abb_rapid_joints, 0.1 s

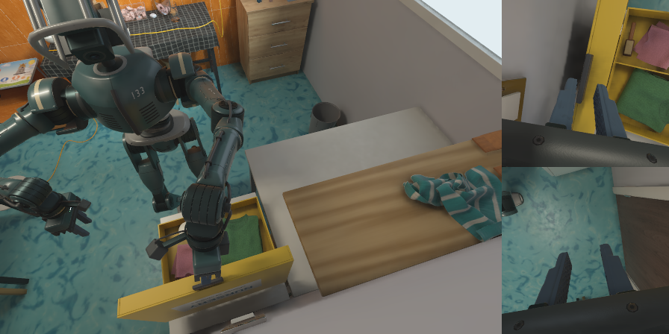R joints 93 55 -87 119 87 -91 -26, 421 -210 1020, 14 0 -99, 99 0 14, 35. L joints 104 17 -76 39 89 -87 -70, 681 170 1192, 35 -24 -91, -93 -1 -36, 21. Torso joints 417. Base. Camera 759 266 1730, -49 11 -86, 27 96 -3
T_ROB_R: MoveAbsJ [92.8,55.0,-86.7,119.3,86.7,-90.6,-25.5], vmax, fine, tool0;
T_ROB_R: g_MoveTo 34.7;
T_ROB_L: MoveAbsJ [104.2,17.5,-76.1,38.7,89.4,-87.3,-69.6], vmax, fine, tool0;
T_ROB_L: g_MoveTo 21.3;
Set_torso [417.0];
Set_base [0.0,0.0,0.0];

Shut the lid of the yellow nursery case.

T_ROB_R: MoveAbsJ [92.9,55.0,-86.6,119.3,86.7,-90.6,-25.5], vmax, fine, tool0;
T_ROB_L: MoveAbsJ [103.5,14.2,-76.8,33.6,88.2,-86.9,-71.5], vmax, fine, tool0;
T_ROB_L: g_MoveTo 17.3;
